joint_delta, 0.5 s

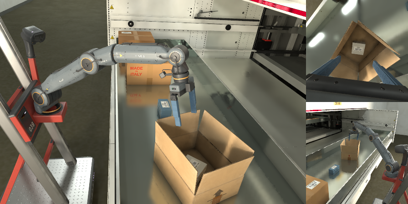R joints 30 46 35 -5 83 15, 790 -424 325, 21 -21 -96, 70 71 -1, 128. Torso joints 456. Camera 485 -1262 899, 15 85 -50, 99 -14 7

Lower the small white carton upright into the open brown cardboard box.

done
